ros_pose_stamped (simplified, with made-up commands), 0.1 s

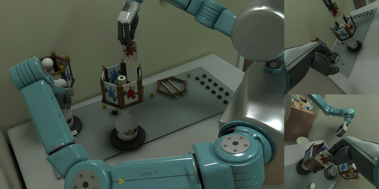R 563 -119 422, 0 7 -100, 0 100 7, 0, tips 15 40 124, 24 54 125, 6 54 125. L 579 220 355, 0 0 -100, -50 87 0, 34, tips 15 -22 124, 24 -71 125, 7 -71 125. Base. Camera 2 682 927, 43 -67 -60, -86 -51 -5
right_pose: {position: {x: 0.5632, y: -0.1193, z: 0.4219}, orientation: {x: 0.001, y: 0.999, z: 0.034, w: 0.000}}
right_gripper: {position: 0.0000}
right_thumb: {thumb_x: 0.0148, thumb_y: 0.0404, thumb_z: 0.1241}
right_index: {index_x: 0.0236, index_y: 0.0539, index_z: 0.1250}
right_middle: {middle_x: 0.0060, middle_y: 0.0538, middle_z: 0.1248}
left_pose: {position: {x: 0.5789, y: 0.2202, z: 0.3545}, orientation: {x: -0.257, y: 0.966, z: -0.001, w: 0.001}}
left_gripper: {position: 0.0340}
left_thumb: {thumb_x: 0.0155, thumb_y: -0.0223, thumb_z: 0.1242}
left_index: {index_x: 0.0240, index_y: -0.0714, index_z: 0.1253}
left_middle: {middle_x: 0.0066, middle_y: -0.0712, middle_z: 0.1251}
base: {forward: 0.0000, left: 0.0000, turn_left: 0.000}

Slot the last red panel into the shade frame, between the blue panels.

right_pose: {position: {x: 0.5631, y: -0.1193, z: 0.4119}, orientation: {x: -0.007, y: 0.999, z: 0.034, w: 0.000}}
right_thumb: {thumb_x: 0.0160, thumb_y: 0.0513, thumb_z: 0.1199}
right_index: {index_x: 0.0225, index_y: 0.0486, index_z: 0.1230}
right_middle: {middle_x: 0.0057, middle_y: 0.0488, middle_z: 0.1222}
left_pose: {position: {x: 0.5789, y: 0.2201, z: 0.3546}, orientation: {x: -0.256, y: 0.967, z: -0.001, w: 0.001}}
left_gripper: {position: 0.0339}
left_thumb: {thumb_x: 0.0156, thumb_y: -0.0221, thumb_z: 0.1243}
left_index: {index_x: 0.0240, index_y: -0.0708, index_z: 0.1253}
base: {forward: 0.0000, left: -0.0001, turn_left: 0.000}
